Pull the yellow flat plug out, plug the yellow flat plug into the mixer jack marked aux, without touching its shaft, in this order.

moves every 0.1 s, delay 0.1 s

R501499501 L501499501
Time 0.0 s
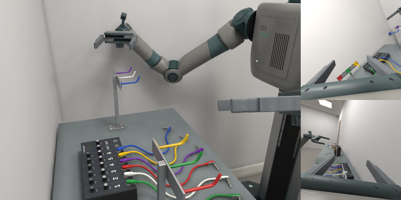C524 R462550499492507401400497508128e531601578 L535555366401507509511541590128e664608353

L496501503501500498500
L488504507503499495481
L476508514505498491500
L466511521507496487477
L460514526509495484500
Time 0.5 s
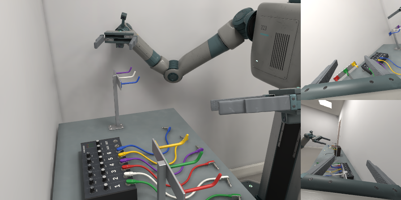C524 R462550499492507401400497508128e531601578 L528558370402516507513535593090e652607350

L460515530509494482482
L463516531509493481500
L467517533509492481483
L470519533508491481500
L472520534507491481484
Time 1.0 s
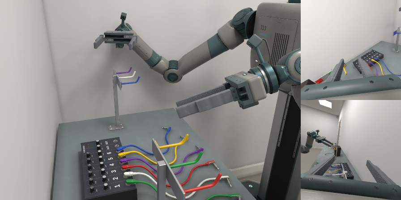C524 R462550499492507401400497508128e531601578 L511566383409542501509518598055e615602350

L474521535507490481500e425484522
L475523535507489482485e435477517
L477525534507488482500e444472513
L479527533506488483495e450471512
L480529532506488483500e454472514
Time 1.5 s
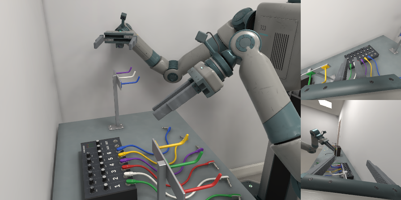C524 R462550499492507401400497508128e531601578 L500575397423563493497508600019e591595356

L481531533506487483500e456474517
L481532532507487484500e460474518
L481534532507486484500e463472517
L482536531507486485500e466471516
L482537530506486485500e468470516
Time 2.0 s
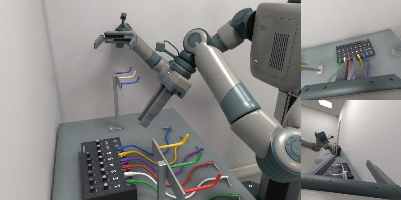C524 R462550499492507401400497508128e531601578 L491590411444582486478502597019e572583364

L484533527506487487500e472474516
L487527522505490490500e478479514
L492518514504493494500e487487509
L497509507
hold
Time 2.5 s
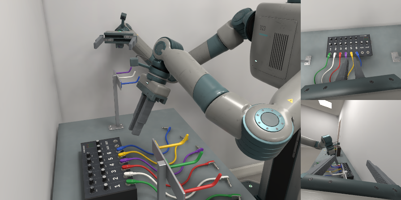C524 R462550499492507401400497508128e531601578 L485603421461590483462501593019e561572370

hold
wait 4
L502498499
hold
L502498499
hold
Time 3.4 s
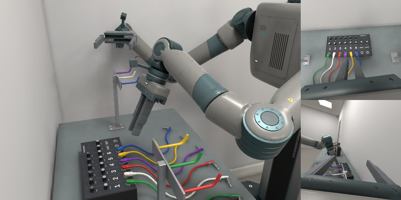C524 R462550499492507401400497508128e531601578 L485603422461591484462500592019e561572370

hold
L495504497500499499500e498494499
L488510495500497499500e496489499
L480517491501496498500e494491503
L475523490501495498500
L476528490501495498500
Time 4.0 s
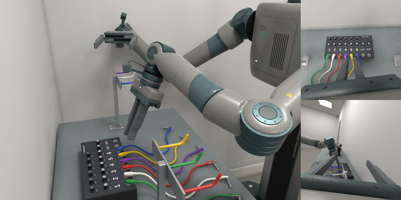C524 R462550499492507401400497508128e531601578 L480607420463591483459500591019e560569370

L482531493501496499500
L490526496
L497519498
L500513499
L501510499
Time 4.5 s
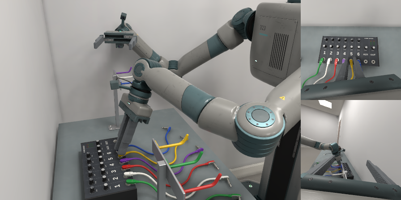C524 R462550499492507401400497508128e531601578 L473619417466592482455500589019e559573374

hold
hold
hold
hold
L502499500500500500481
hold
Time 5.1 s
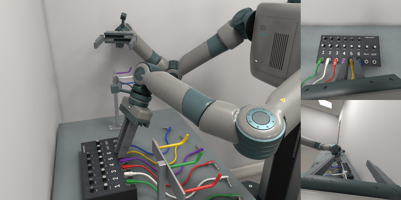C524 R462550499492507401400497508128e531601578 L473621417465592482455500589019e559574374

hold
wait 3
L501496500
L501492500
L501488500
L501484500
